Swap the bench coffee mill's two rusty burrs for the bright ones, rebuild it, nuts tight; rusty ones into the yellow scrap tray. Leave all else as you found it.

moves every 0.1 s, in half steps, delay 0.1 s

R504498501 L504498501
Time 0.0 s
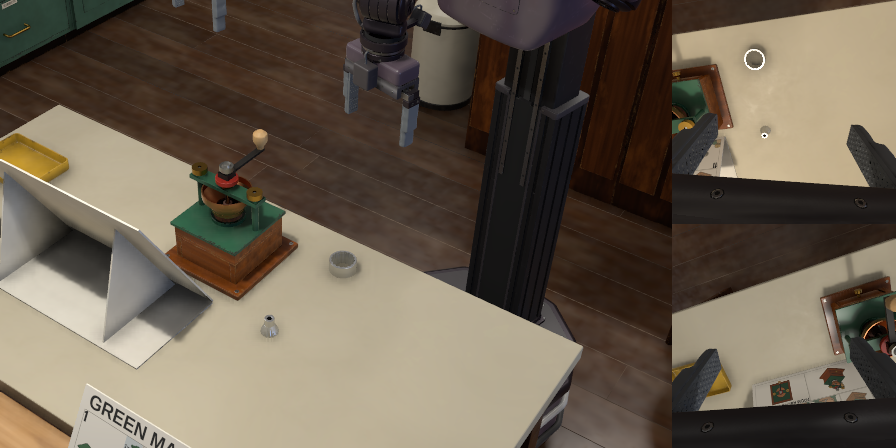C539 R447711650500600500567500426110e487630714 L524716573500600500567500426110e598633568

hold
R501496504500502500500
R497492510498504502500
R494488515498506502500
R491484521498508502500
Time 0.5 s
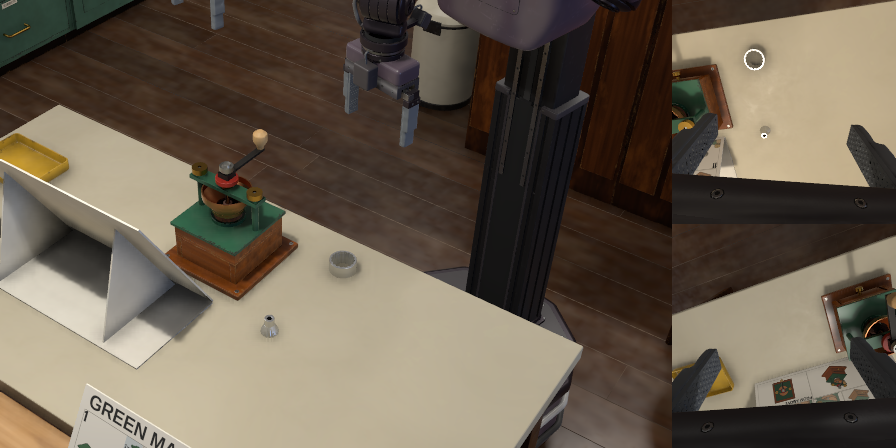C539 R446710652500600499566499424110e487630715 L524716573500600500567500426110e598633568

R488480526496510501500e506494513
R485478530495512503500e509492520
R484474536493514503500e508496526
R484472542492516501500e509498532
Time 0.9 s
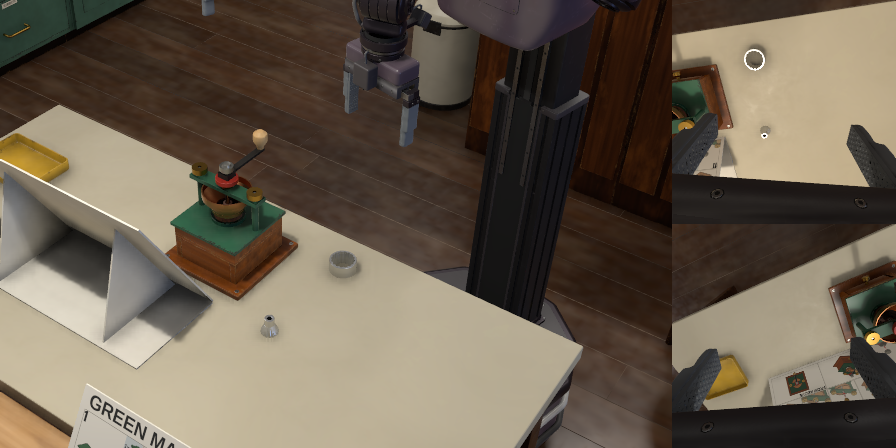C539 R443706658498600496559498419110e488629721 L524716573500600500567500426110e598633568

R485474546492518501500e511498534
R485474548492520501500e512500538
R486474551490522500500e512504542
R488476553486522498500e513508546
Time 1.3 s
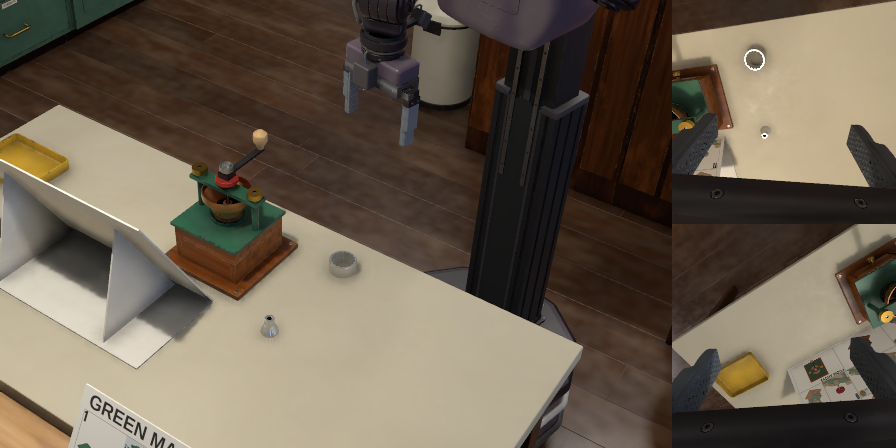C539 R438701668497599489547492412110e491629730 L524716573500600500567500426110e598633568

R492478553484522498500e515512549
R496482554484524496500e517516549
R498488550485522494500e515522549
R501492547483522493500e513528548
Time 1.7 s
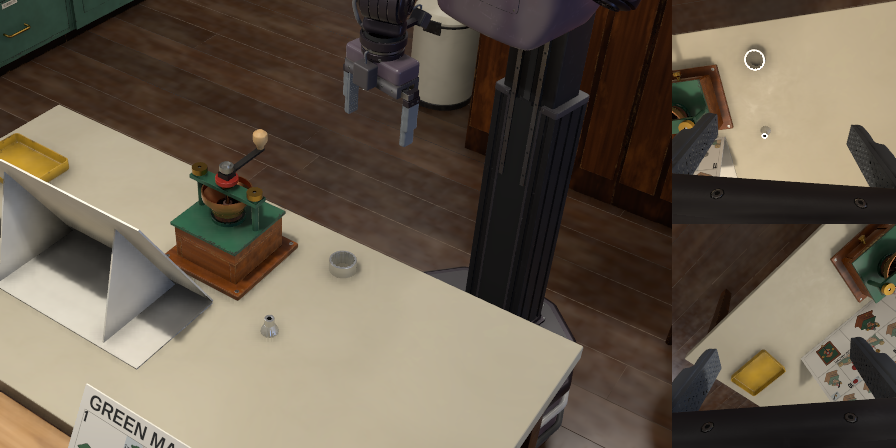C539 R436697680497597478530480407110e495632743 L524716573500600500567500426110e598633568

R506498541479522491500e513534548
R511502532477520489500e513540546
R515506522477516489500e508546542
R516512513478514487500e505552537
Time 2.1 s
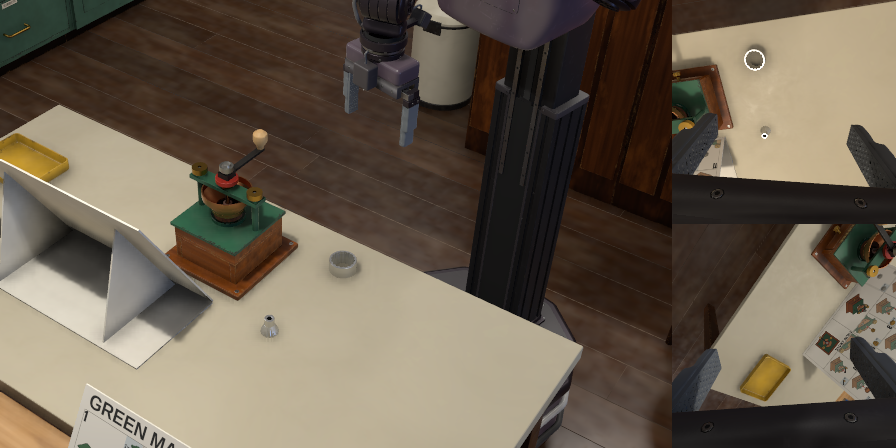C539 R437697688499593462514463408110e499641755 L524716573500600500567500426110e598633568

R520520503476510484500e501556531
R524530491476506484500e496562524
R526542476476500484500e491568517
R530550460478492487500e485574508
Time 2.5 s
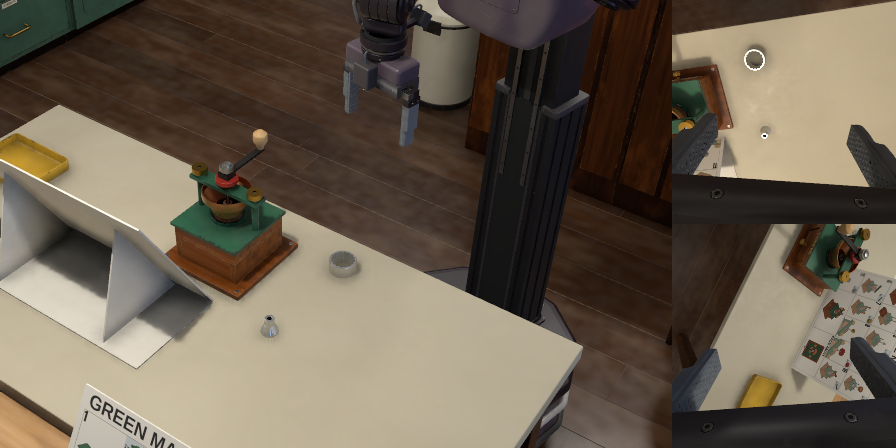C539 R440702687507584446503446416110e499654763 L524716573500600500567500426110e598633568

R537554445479486489500e479572495
R543550428479482489500e472572484
R553544415481478491500e465576475
R561536404483474493500e465570462
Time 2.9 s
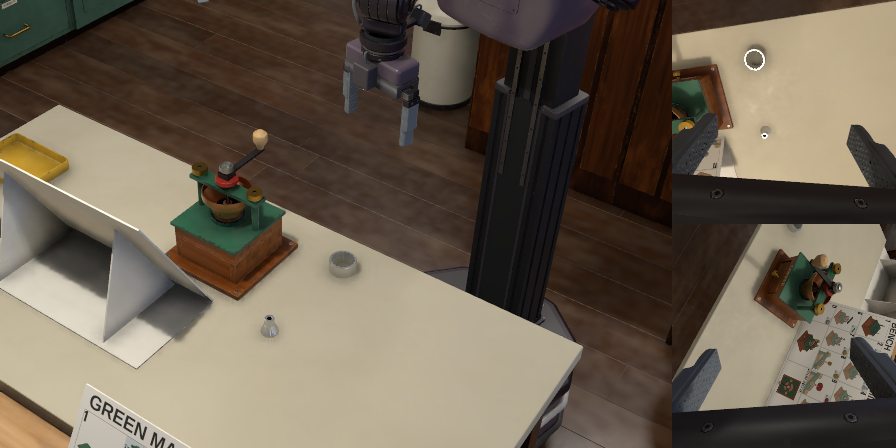C539 R448714673521573435506433426110e495669763 L524716573500600500567500426110e598633568

R566524395482470495500e457558449
R574514386484466498500e453552434 L504500501
R582508387488464500500e454536428
R585500391489464504500e457526425
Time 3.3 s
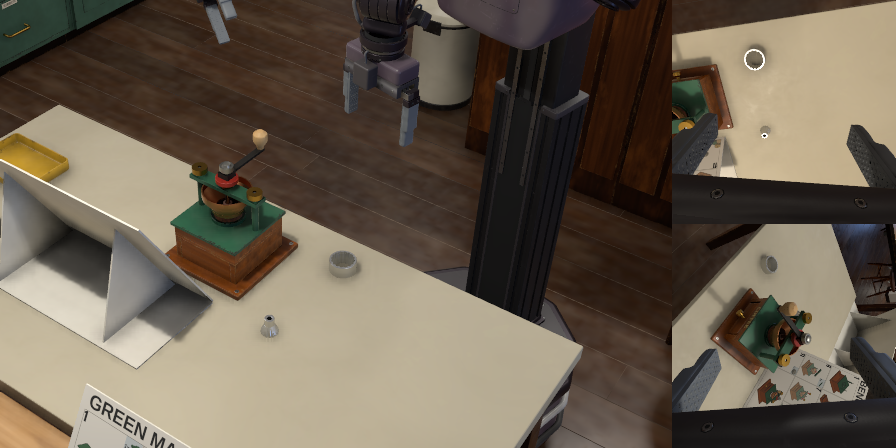C539 R462719650539564434520424438110e487682753 L524716573500600500567500426110e598633568

R588492398493462509500e458512417
R593490409494462511500e460500415
R593488419496462514500e466486416
R592492429500462516500e472474415
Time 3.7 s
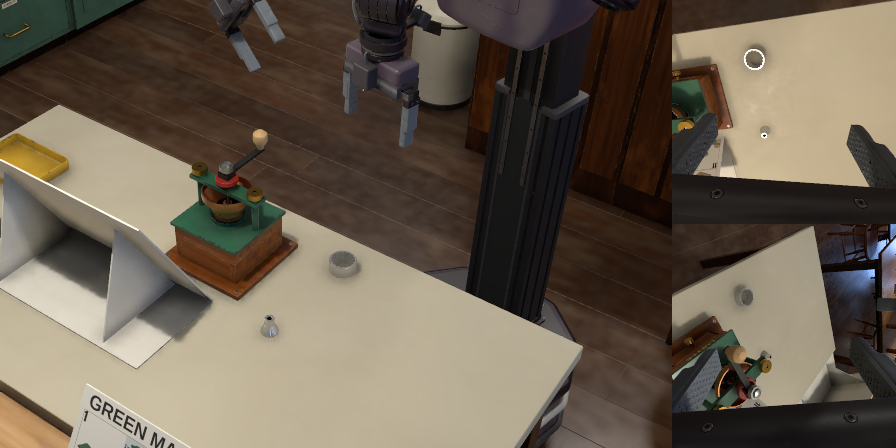C539 R481718628553564445541423451110e478685736 L524716573500600500567500426110e598633568

R588494440501464520500e476464418
R580496451503464523500e482454418
R572500462504466525500e490448422 Le494502499
R565504473506468527500e495446424
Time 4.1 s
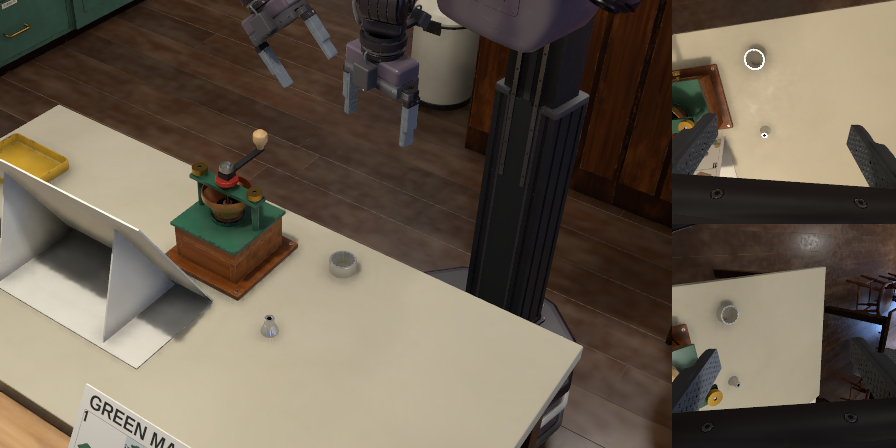C539 R499718616556573461565432465110e473677719 L524716573500600500567500426110e598633568

R555506482506470527500e502438432
R542510490508474527500e507440438
R529510494508476527500e513438443
R520512501508478527500e518438448
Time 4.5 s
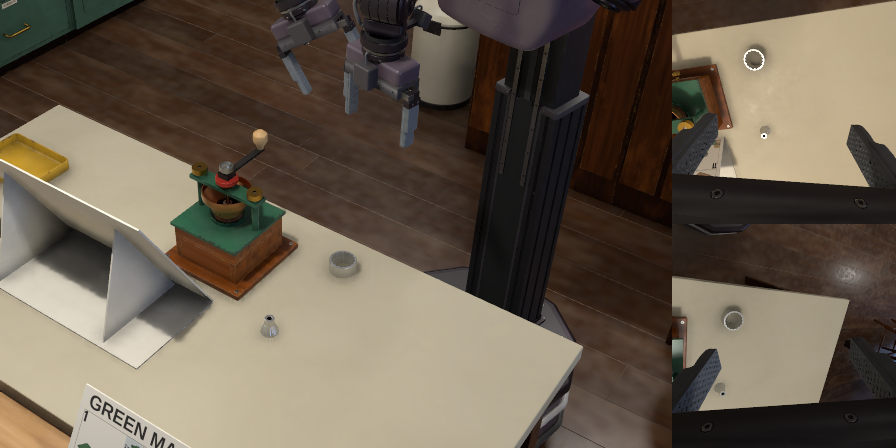C539 R510719612546586477583450478110e473664704 L524716573500600500567500426110e598633568

R512510504510482530500e519442454
R503510507510484528500e522442459
R495508509508486527500e526444463
R488506510508488526500e527450470
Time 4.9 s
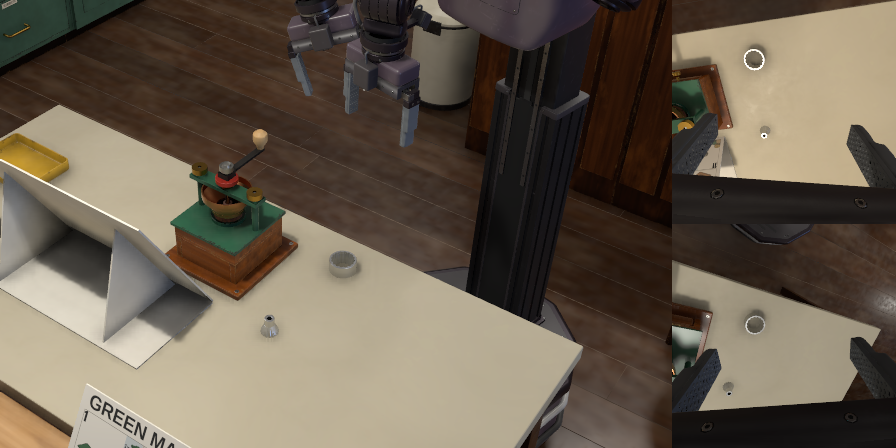C539 R511722612529595489595470488110e477651695 L524716573500600500567500426110e598633568

R486504512509490524500e527456472
R484502512507492521500e526460476
R482500511505494519500e525464480
R482500509506494517500e523470483
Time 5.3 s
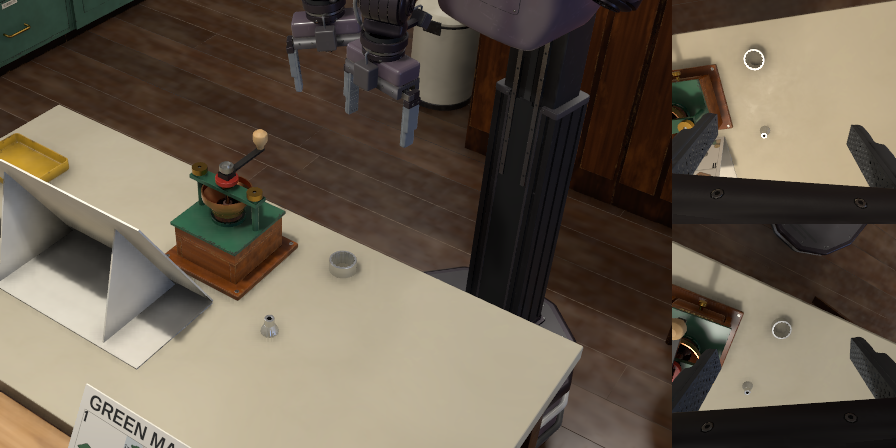C539 R507723614512599496599487493110e483640690 L524716572500600500567500426110e598633568

R484498510504496515500e521476483
R487498508504498513500e516480486
R491498507503498509500e512486488
R493498505501498506500e509492491
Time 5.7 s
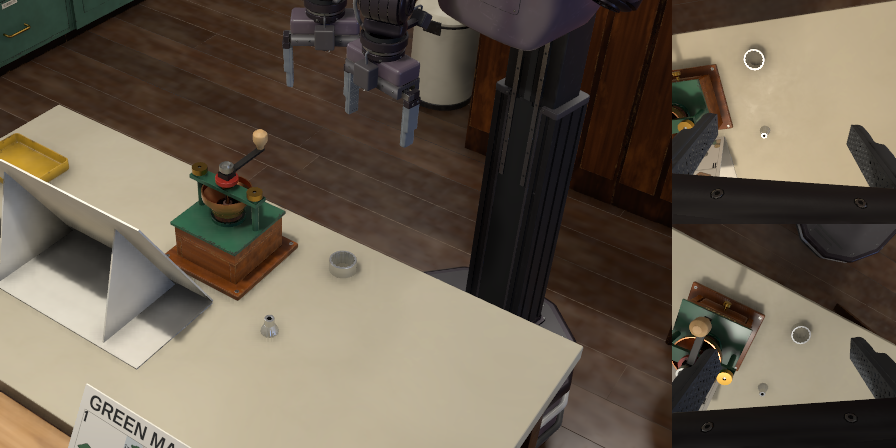C539 R504723616502600499600498496110e487634688 L524716573500600500567500426110e598633568

R497498504
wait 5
R504498503
hold
hold
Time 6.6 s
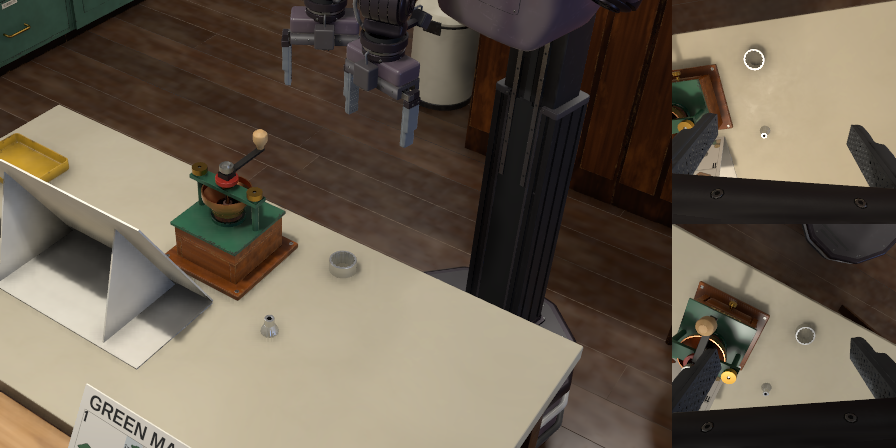C539 R503723616500600500600500497110e488633688 L524716572500600500567500426110e598633568

hold
B503498501
B511492505
B520486509
B529480513
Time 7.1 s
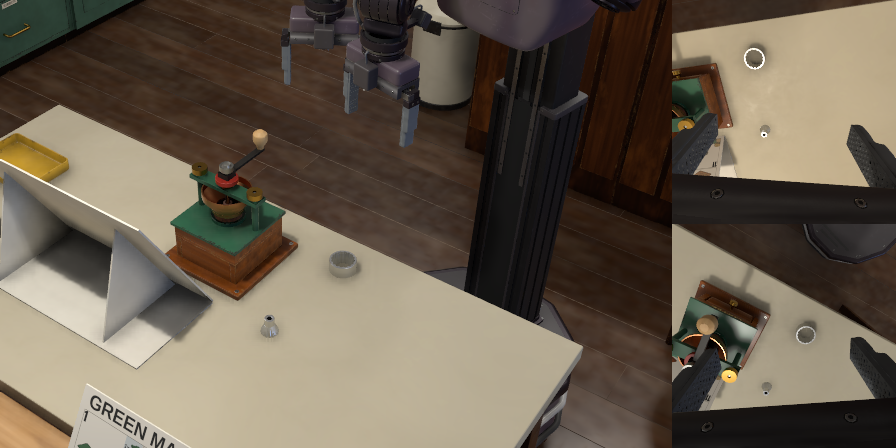C539 R502722616500600500600500497110e486633687 L523715572500600500567500426110e596633567

R490504502 B535475515
B540472517
B541471518
B540472518
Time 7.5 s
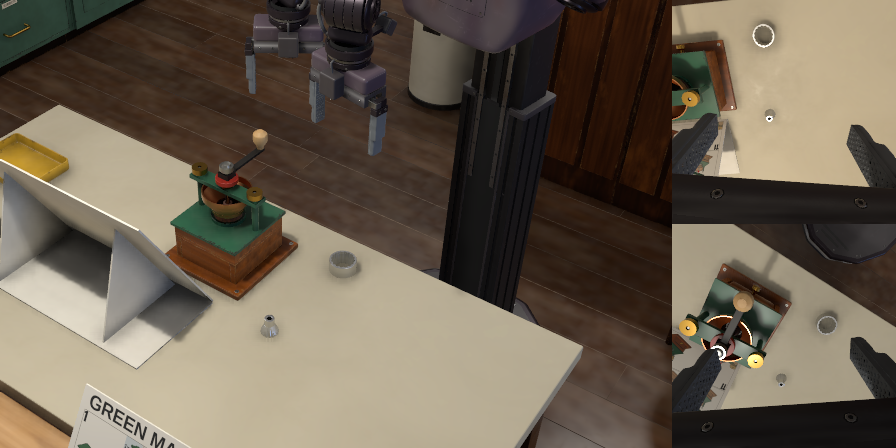C539 R486723609501600500600499502110e468633679 L509716566500600500571500429110e583633565

B538474517
B532478514
B525483511
B516489507
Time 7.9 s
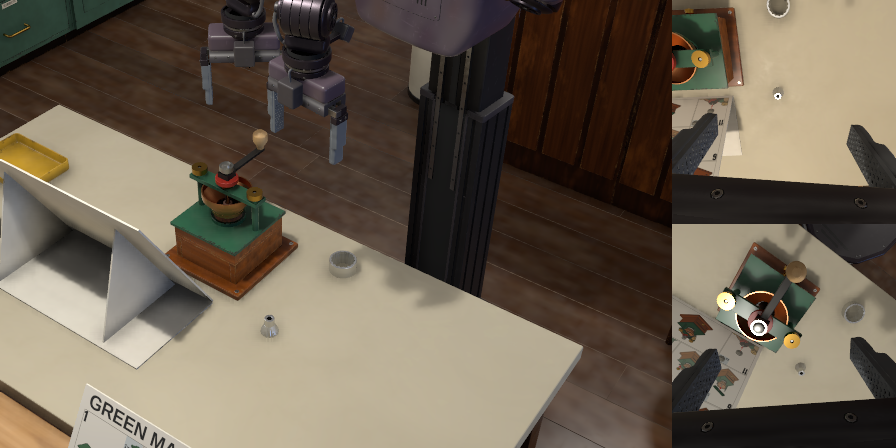C539 R469723601501600500600499507110e448633670 L495716559500600500574500433110e569633562

B507495503
hold
hold
hold
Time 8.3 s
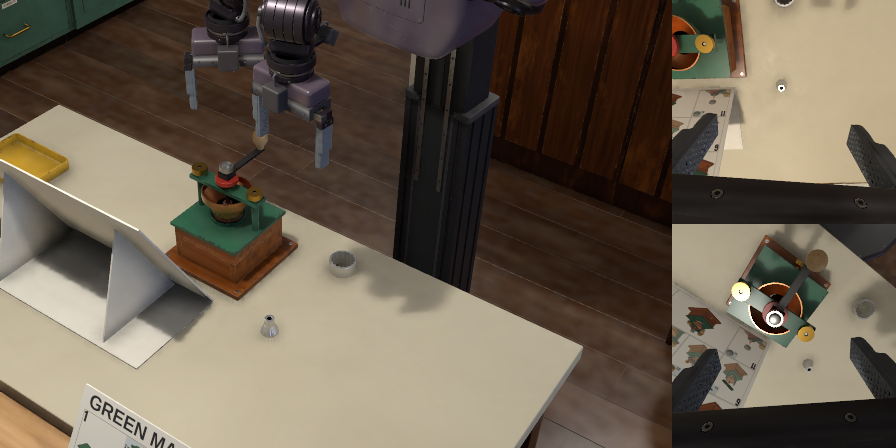C539 R465723598501600500600499508110e443633668 L491716557500600500575500434110e566633561

hold
hold
hold
hold
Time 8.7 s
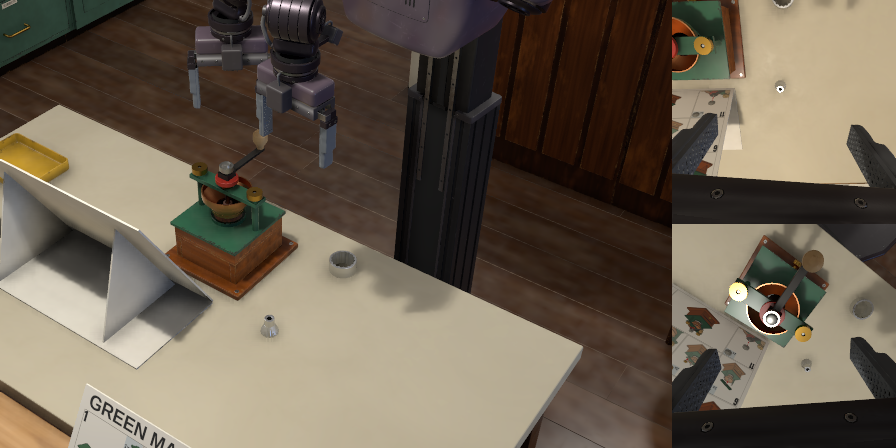C539 R466723598500600500600500508110e443633667 L492716557500600500575500434110e566633561

hold
hold
R494526497500518500460 L501512520488512510460
R485558492500536500460 L498526542479524521460
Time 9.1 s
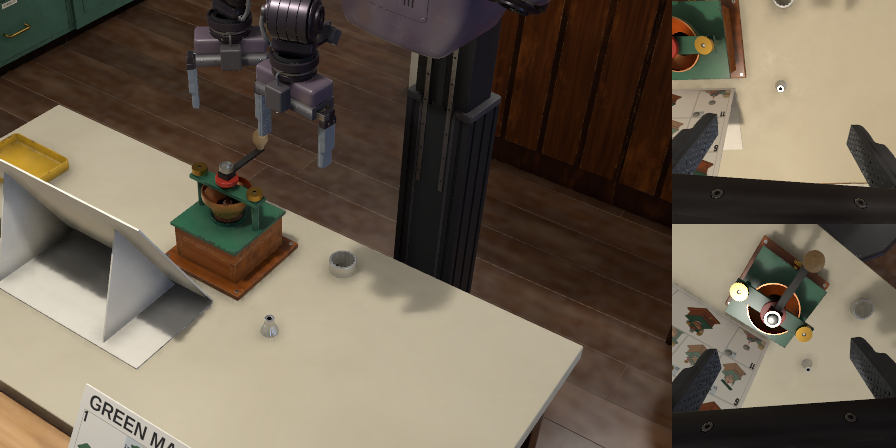C539 R466723598500600500600500508110e443633668 L492716557500600500575500434110e566633561

R483584491500538500460 L497534558471530532460
R487594492500532500500e489552466 L498538566470536540500
R494584497500520502460 L499540573471538544460
R500562500500508502460 L499540573473538544465e529524480
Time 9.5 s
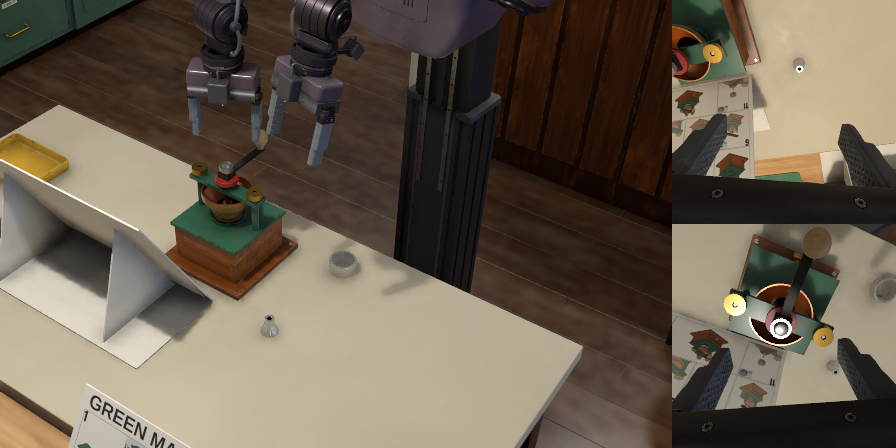C539 R462740596501600500598499482082e440643662 L491723568476596483559500419087e575635557

R500532502 L497540572477540547500e524536477
L497540570483538548500
L500532557488530541500e538578465
L500522540491522531500e551590467
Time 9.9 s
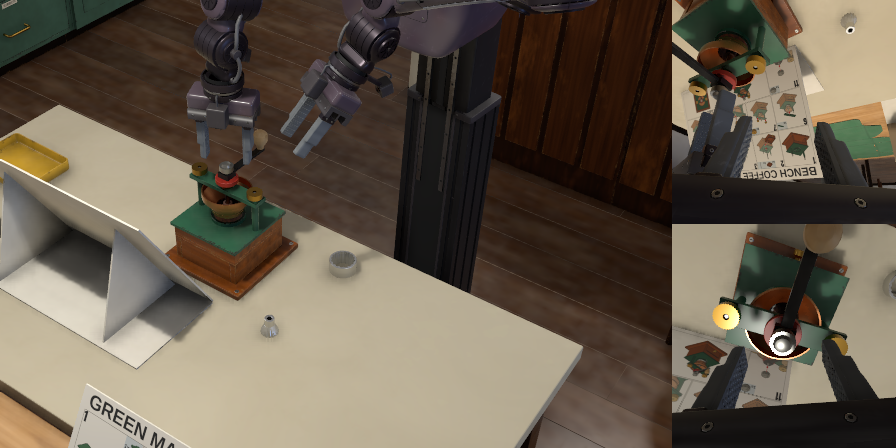C539 R462748596500600500598500478056e439647659 L490732584440577480532500405052e580643552

L499520536494520525500
L499520536494520523500
R502498502 L499518534496518526500e556582492
L497520532496518526500e547590495
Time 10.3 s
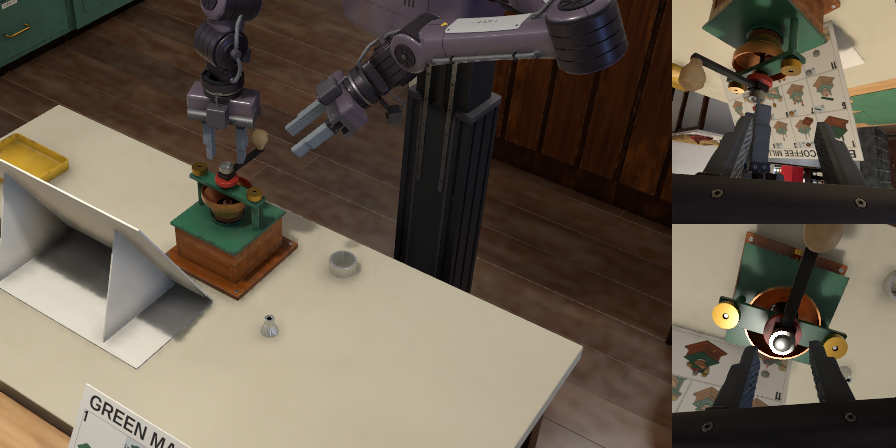C539 R462748596500600500598500479042e439647660 L490737593423562487517501401052e591660547

L498520528496518526500e532588501
L498520528496518526500e523580508
L496526538499524534500e509580507
L496536556501532545500e504596515
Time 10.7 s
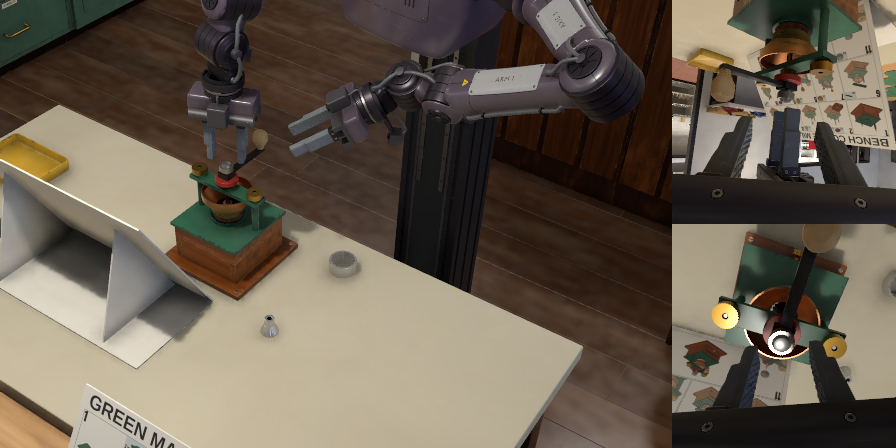C539 R462748596500600500598500479042e439647660 L490741599412547497504501400052e598679547

L499536561501534547500e505594521
L502530553502528541500e509580524
L503520535502518527500e504550517
L502510516502508510500e499520508
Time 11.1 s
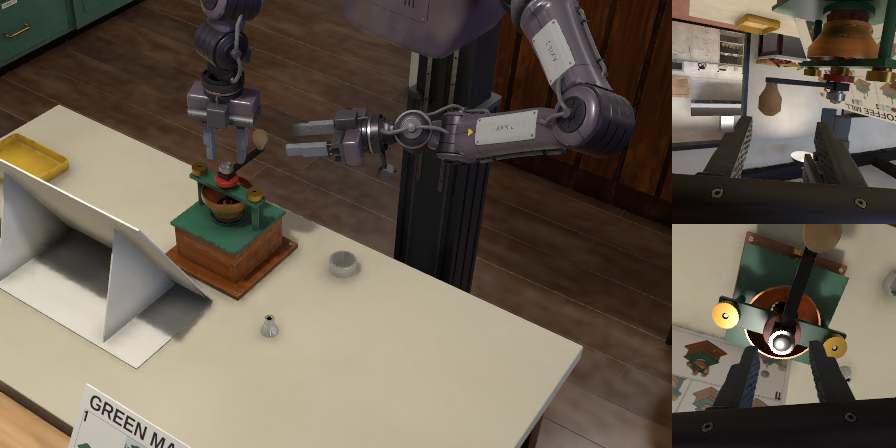C539 R462748596500600500598500479042e439647659 L489748610403517518481500402052e600698551

hold
hold
hold
hold
hold
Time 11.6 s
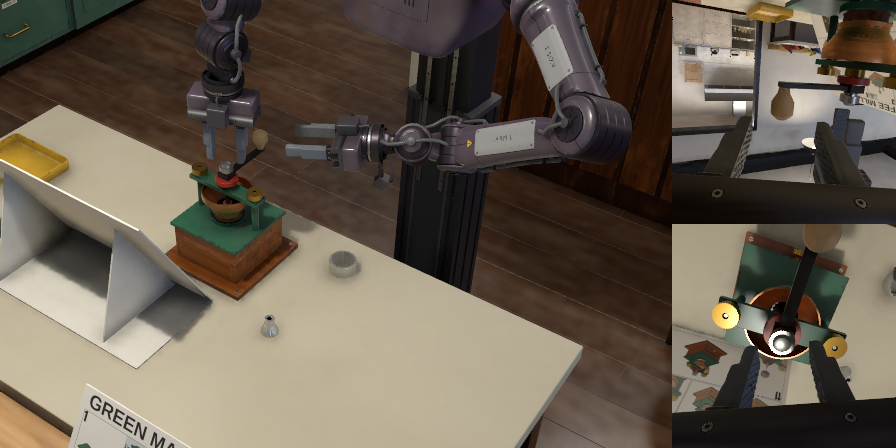C539 R462748596500600500598500479042e439647659 L489750612403513522478500402052e600700552

R499498504 L499498504
hold
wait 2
R499516504 L474502510e485520504
R499534504 L447506516e462536508
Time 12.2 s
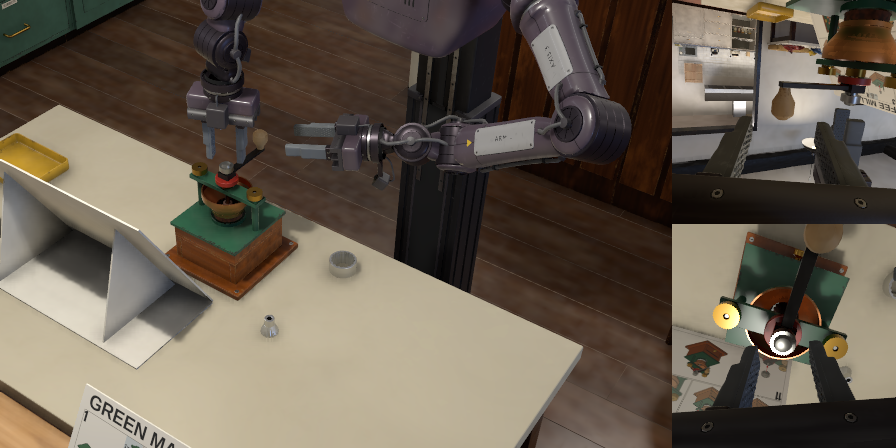C539 R462749596500600500598500479042e439647660 L488750613403513522478500402052e600700552

R499532506 L436508519
R499520504 L441506517
L457504514498500502500
R502500502 L476502509
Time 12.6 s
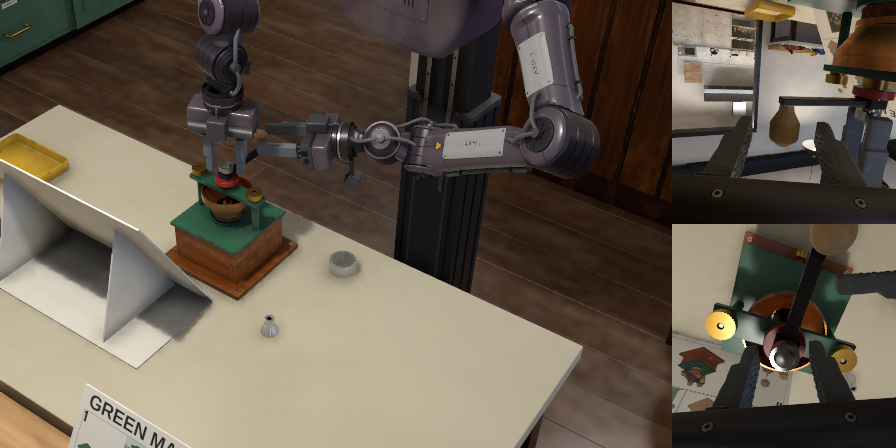C539 R462755596500600500598500479042e439650658 L475751616403512522478500402052e590707554

L493500505500500500500
hold
hold
L500500502500500500465
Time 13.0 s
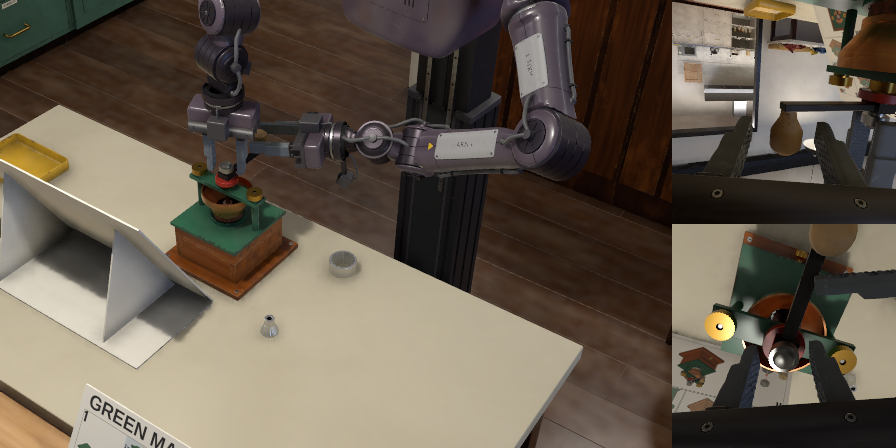C539 R462755596500600500598500479042e438651658 L473751617403512522478500402052e587709554

hold
hold
L502498502
hold
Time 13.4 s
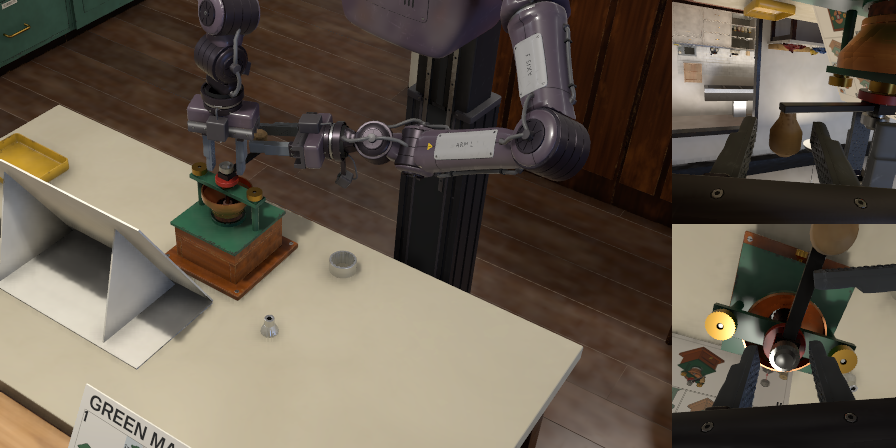C539 R462755596500600500598500479042e439651658 L473752617403512522478500402038e587709554

R502500502
hold
hold
L501498504500500500491
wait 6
R502498502500500500472
hold
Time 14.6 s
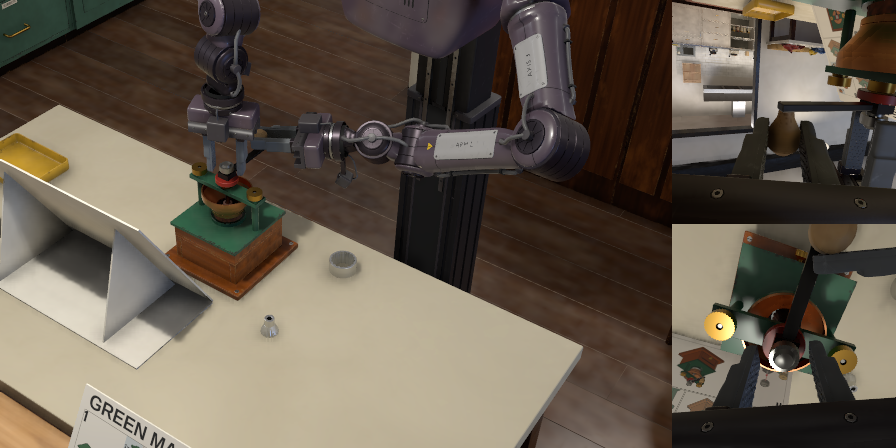C539 R462755596500600500598500479042e439651658 L473752616403512521478500402024e587709554

hold
hold
hold
hold
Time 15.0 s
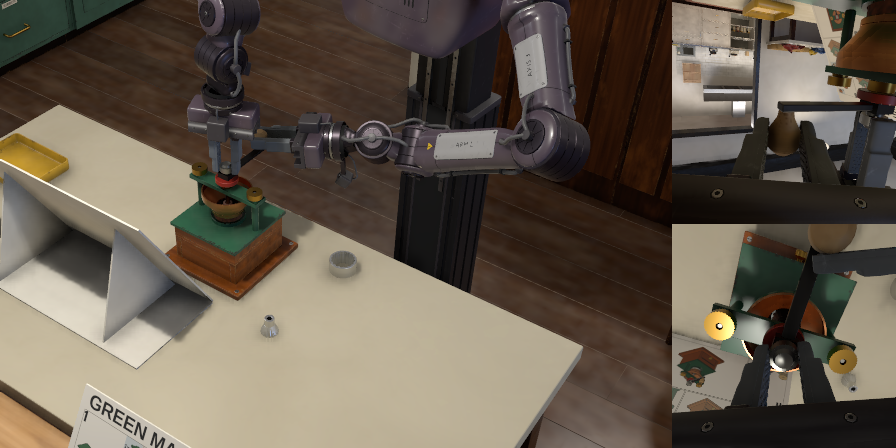C539 R462755596500600500598500479023e439651658 L473752616403512521478500402024e587709554

R501498504498476500500
R501498504498432500500
R502498502500400500500e518474491
R502498502500392500500
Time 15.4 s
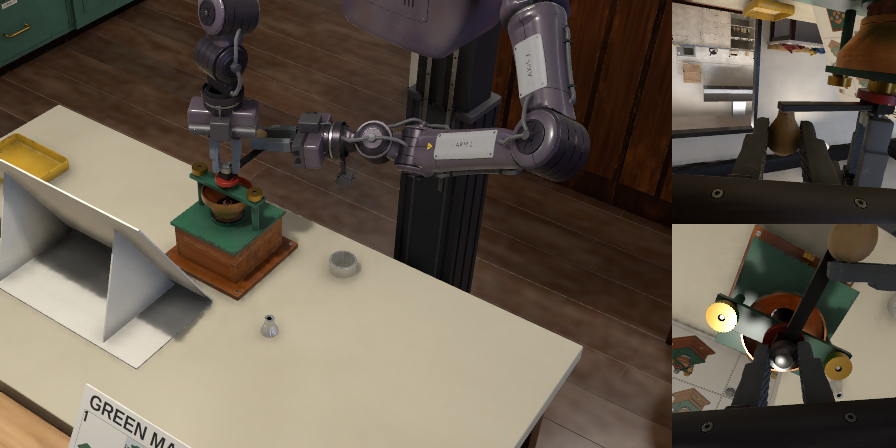C539 R462755596500600500600500502022e439649658 L473752616403512522478500402024e587709554

R502498502500392500500e507490495
R502498502500392500500
R499498504500390498500e500502498
R499498504500390498500e498506500
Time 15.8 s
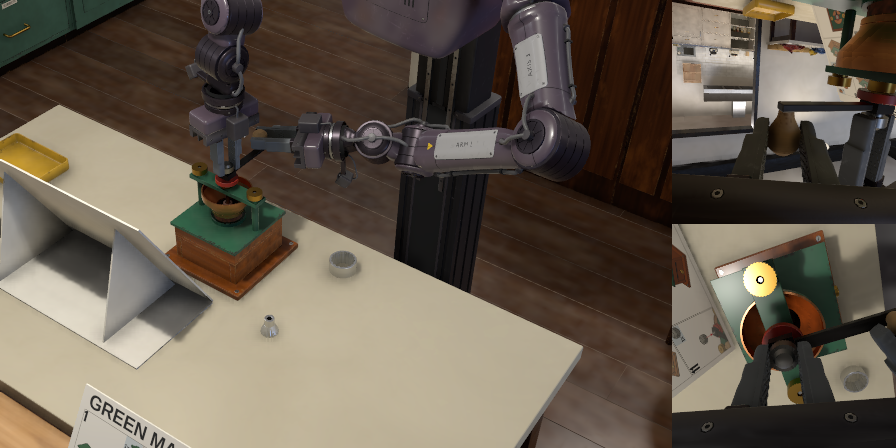C539 R462755596499600500566500575022e442645657 L473751616403512522478500402024e587709554

R500498502500392500500e498504500
R502498502500392500500e503500496
R502498502500390500500e503500496
R502498502500390500500e498504498
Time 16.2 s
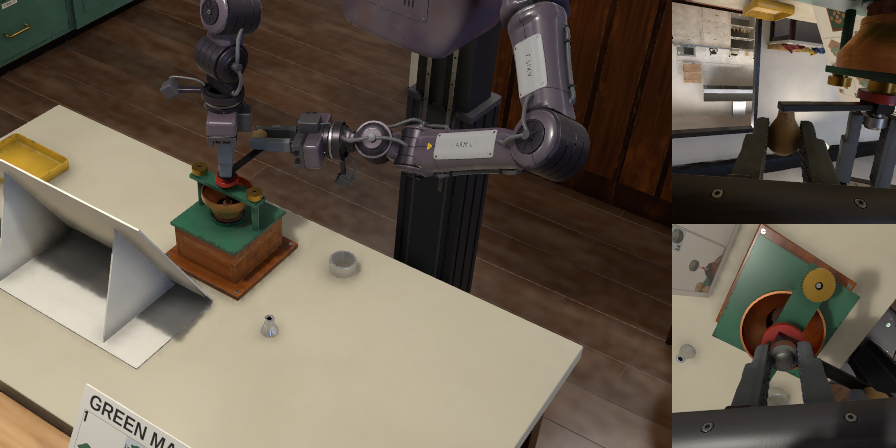C539 R462755596500600500490500599022e442645657 L472751616403512522478500402024e587709554

R502498502500392500500
R500498502500392498500e498506498
R502498502500390500500
R500498502500390500500e501504496
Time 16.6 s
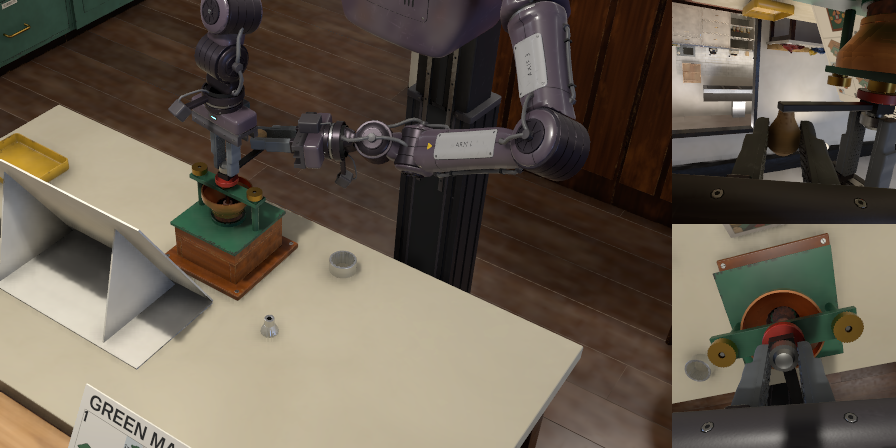C539 R462755596500600500420500560022e441645657 L473751616403512521478500402024e587709554

R502498502500390500500e498506498
R502498502500392500500e500504498
R502498502500392500500e500504498
R502498502500392498500
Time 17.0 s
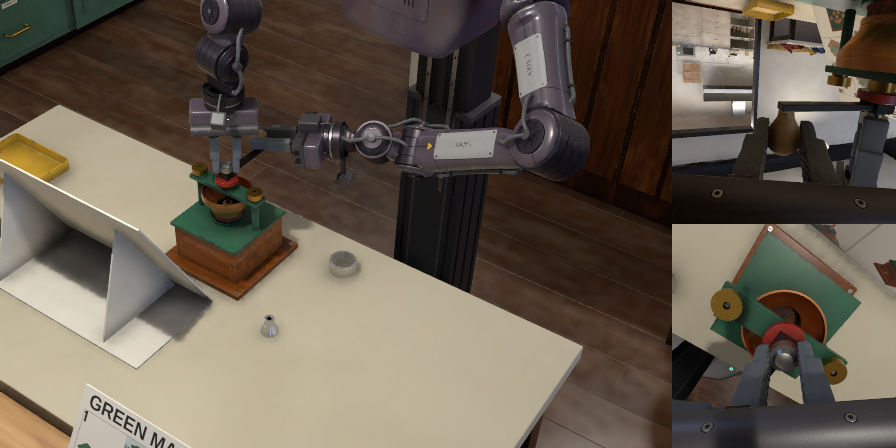C539 R462755596499600500402499481022e442645657 L473752616403512521478500402024e587709554

R502498502500390498500e501502496 L503498505500502500500
R502498502500390500500e501504496
R502498502502390500500e499508496
R502498502502392500500
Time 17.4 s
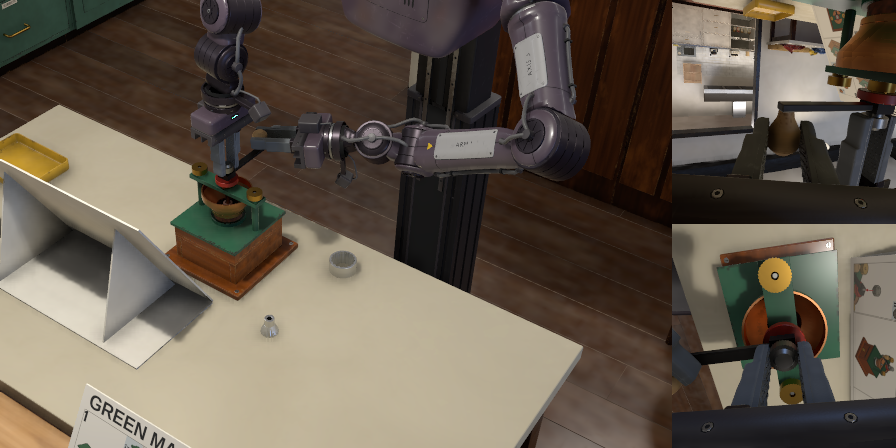C539 R462755596500600499447499415022e442645657 L473751616403512522478500402024e587709554

R502498502502392498500
R502498502500392498500
R502498502500416500510
R502498502500460500500
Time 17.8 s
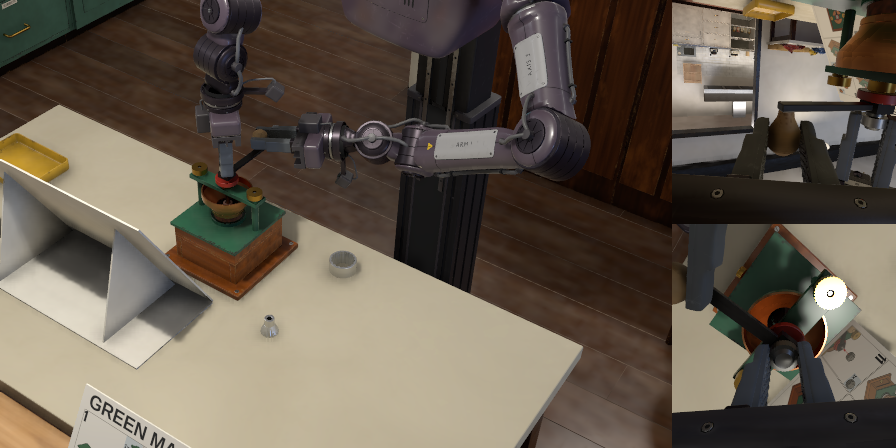C539 R462755596500600500527500404022e444642656 L473752616403512522478500402024e587709554

R502498502500490500500
hold
hold
hold
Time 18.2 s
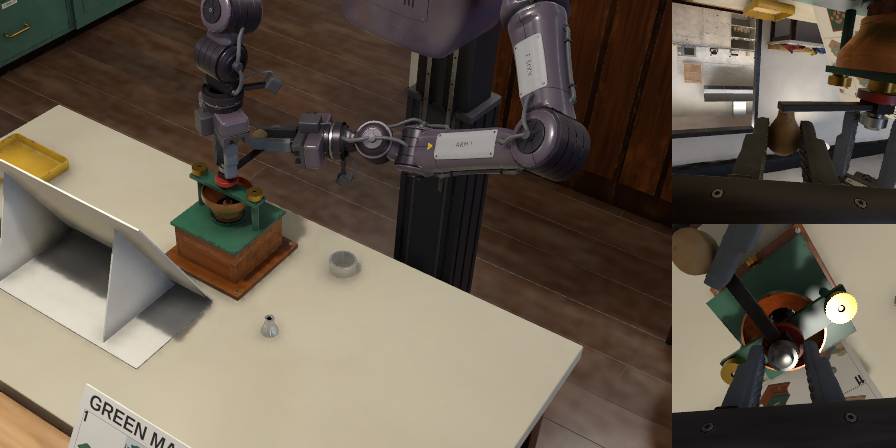C539 R462755596500600500544500410032e445640656 L473751616403512522478500402024e587709554

hold
hold
R501498504500546500500
R501498504500594500500
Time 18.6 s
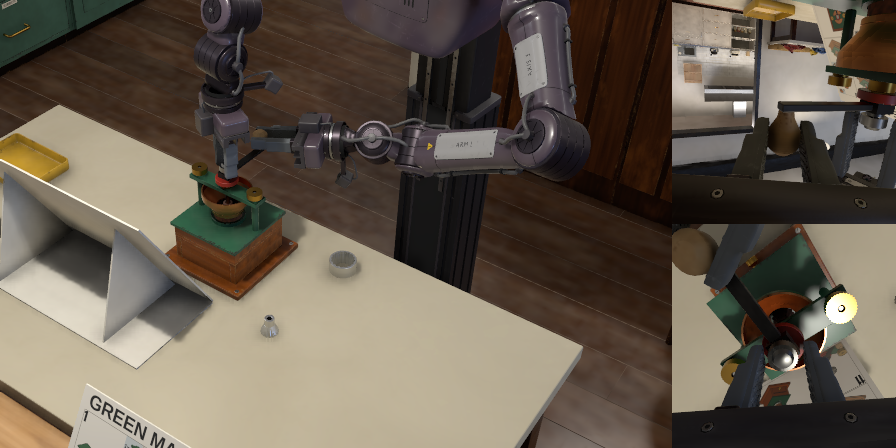C539 R462755596500600500539500408032e445640656 L473751616403512522478500402024e587709554

R502500502500610500500
R500500502500610500500
R502498502500612500500
R502498502500612500500e488526502
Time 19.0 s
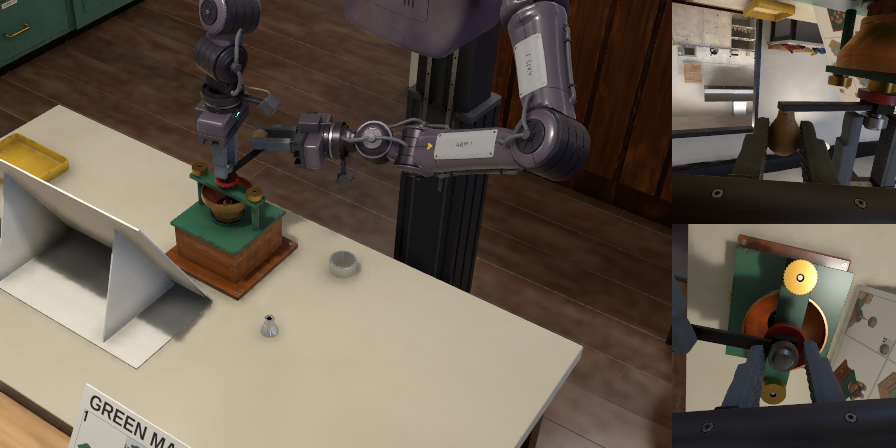C539 R462755596500600500459500409032e441646657 L473751616403512522478500402024e587709554

R502500502500612500500
R502498502500610500500
R501498504500610500500
R501498504500612502500
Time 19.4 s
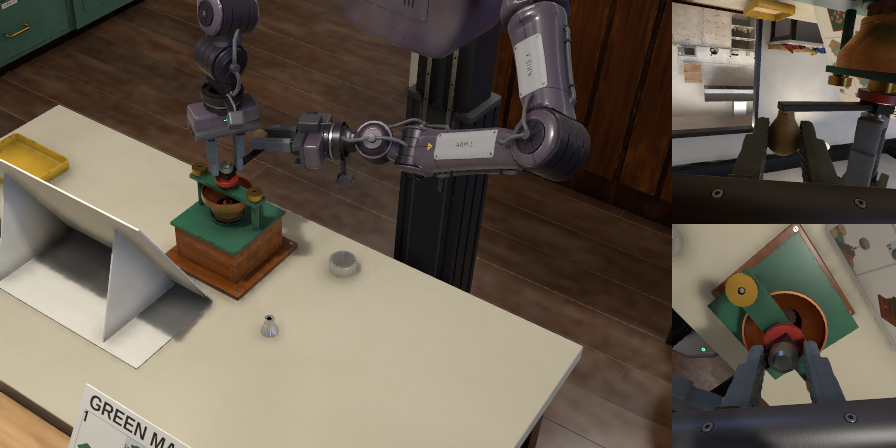C539 R462755596500600500405500470032e437652659 L473751616403512522478500402024e587709554

R502500502500612502500e494526497
R502500502500610500500
R502498502500610500500e498512498
R502498502500612500500e503500496
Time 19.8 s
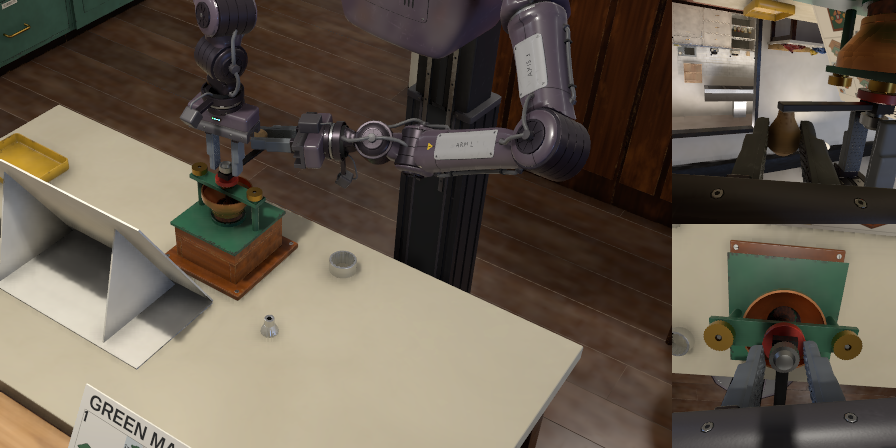C539 R462755596500600500415500552032e435658660 L473751616403512522478500402024e587709554

R502498502500612500500e503498496
R501498504500612500500e503498496
R501498504500610500500
R502500502500610500500e503502494
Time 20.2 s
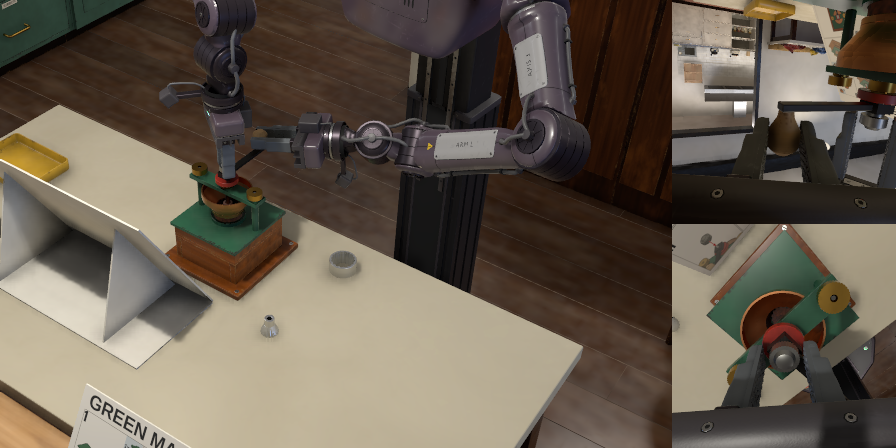C539 R462755596500600500482500598032e435658660 L473751616403512522478500402024e587709554

R502500502500612500500
R502496502500612502500e503498496
R501498504500612500500e503500496
R502498502500610500500e503498496
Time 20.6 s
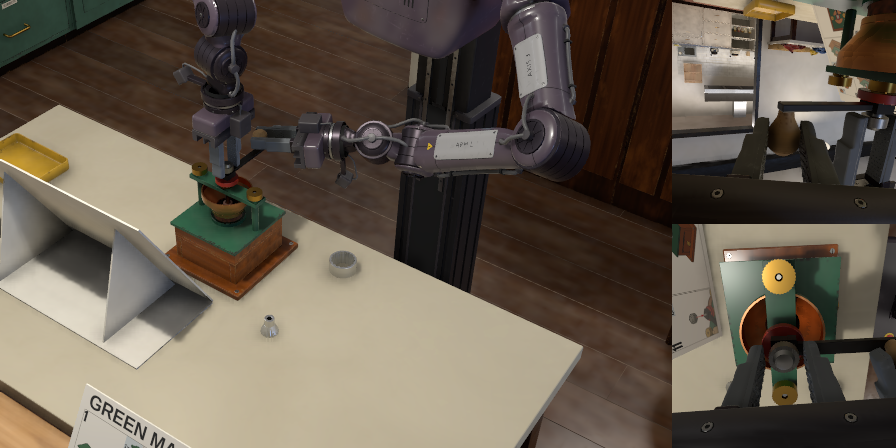C539 R462755596500600500562500579032e435658660 L473751616403512522478500402024e587709554

R502500502500612500500e500500498
R502498502500610500500e501506496
R502498502500610500500e500502498
R500498502500604500481
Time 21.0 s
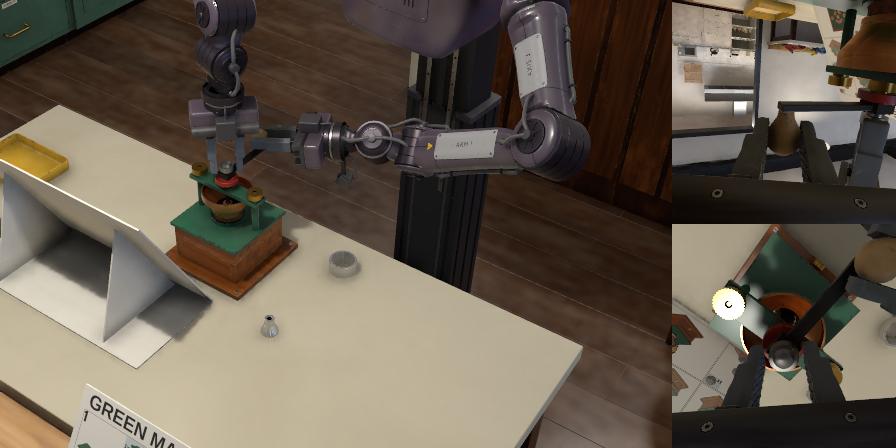C539 R462755596500600500600500506032e435658660 L473751616403512522478500402024e587709554

R502498502500564500500
R501500504500522500500
hold
hold
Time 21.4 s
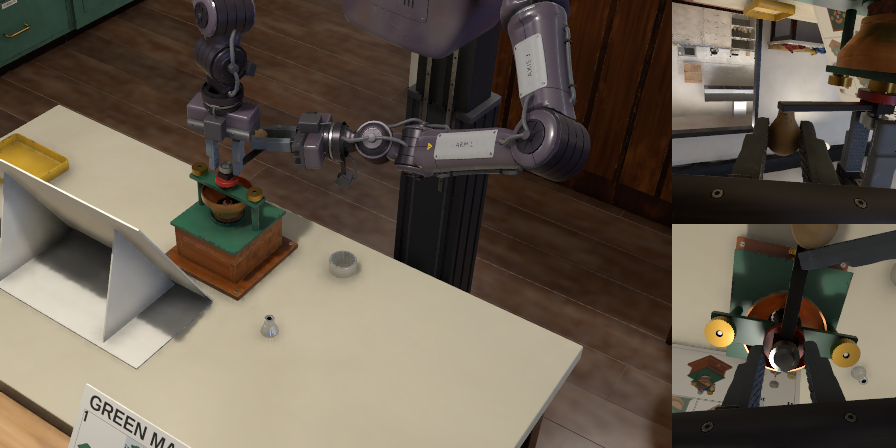C539 R462755596500600500594500467030e435660660 L473751616403512522478500402024e587709554

R502498502500500500500
R502498502500492500500
R502498502500452500500e507484493
R502498502500410500500
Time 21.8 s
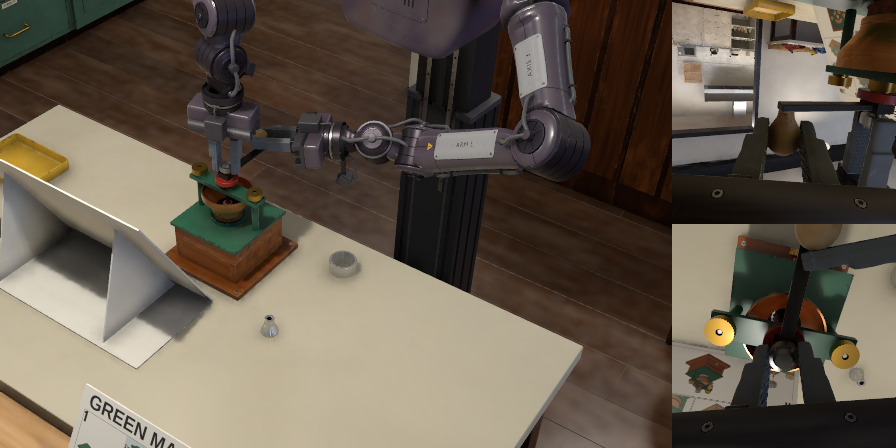C539 R462755596500600500597500474023e435660660 L473751616403512522478500402024e587709554

R502498502500390500500
R502498502500388500500e511474494
R502498502500388498500
R502498502500386500500
